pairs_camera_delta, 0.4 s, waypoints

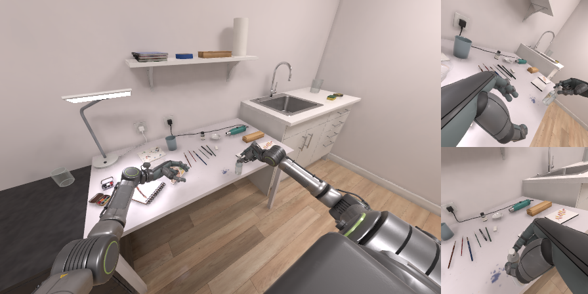R 114 68 893, -68 47 56, 28 -54 79, 11, tips 19 35 148, 18 74 149, 8 53 74, -12 51 66, -26 49 61. L -191 143 808, 89 38 26, 0 56 -83, 64, tips 18 -15 148, 28 -97 149, 7 -97 149, -12 -48 78, -25 -47 71. Head -32 34. Camera 674, 0 -83 -56

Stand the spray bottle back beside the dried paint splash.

R: position x=+1 y=+4 z=+3 rotation rx=+0.1 ry=+0.1 rz=+0.0 grip=-11 thumb thumb_x=+0 thumb_y=+14 thumb_z=-4 index index_x=+2 index_y=-15 index_z=-5 middle middle_x=+0 middle_y=+0 middle_z=+0 ring ring_x=+0 ring_y=+0 ring_z=+0 little little_x=+1 little_y=-1 little_z=+1 | L: position x=+0 y=+0 z=+0 grip=+1 thumb thumb_x=+0 thumb_y=+0 thumb_z=+0 index index_x=+0 index_y=+0 index_z=+0 middle middle_x=+0 middle_y=+0 middle_z=+0 ring ring_x=+0 ring_y=+0 ring_z=+0 little little_x=+0 little_y=+0 little_z=+1
